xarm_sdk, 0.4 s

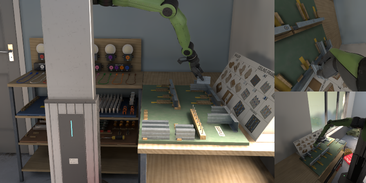R 181 -730 142, -26 -57 -78, 96 -3 -29, 0, tips 15 41 124, 23 53 125, 5 51 126, -10 43 56. Base. Camera -1610 -342 579, 96 0 -28, 0 -100 0
arm.set_servo_cartesian([180.9, -729.5, 142.0, -159.4, 33.7, 99.8])
arm.set_gripper_position(0)
arm.move_thumb(14.6, 40.9, 124.4)
arm.move_index(23.2, 52.7, 124.6)
arm.move_middle(4.9, 51.0, 125.5)
arm.move_ring(-10.2, 43.4, 56.1)
base.move(0.0, 0.0, 0.0)

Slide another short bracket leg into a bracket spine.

arm.set_servo_cartesian([177.8, -729.5, 142.4, -159.5, 33.7, 99.7])
arm.move_thumb(13.0, 61.9, 115.4)
arm.move_index(21.7, 44.2, 121.6)
arm.move_middle(5.0, 40.6, 120.0)
arm.move_ring(-10.2, 43.5, 56.1)
base.move(0.2, 0.0, -0.1)
